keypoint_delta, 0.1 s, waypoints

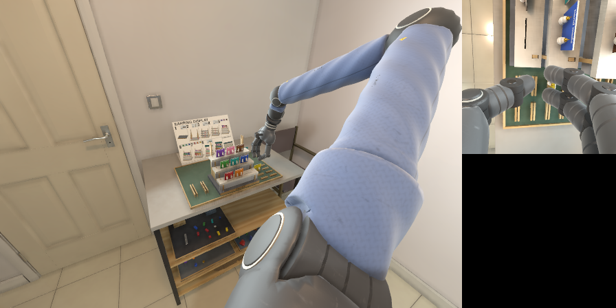R 153 487 867, -24 97 8, -45 -19 88, 9, tips 0 -16 176, 15 15 178, -15 15 178. Base. Head -62 28. Camera 654, 0 48 88, 100 0 0

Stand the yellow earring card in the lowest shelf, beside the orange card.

R518556561503501497499500505t500500500i500499500m500500500 B500500500 E505502
